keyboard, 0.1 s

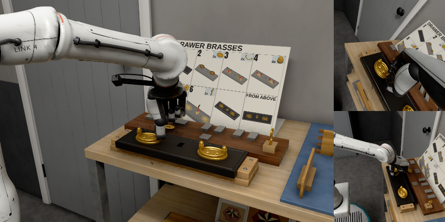R -34 412 852, 0 100 0, -3 0 100, 0, tips 23 52 155, 26 80 157, 9 63 102, -14 58 91, -30 57 82. Base. Camera 471, -1 37 93, 100 3 0

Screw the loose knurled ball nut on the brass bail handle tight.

> thumb 0 -2 0 index -1 3 0
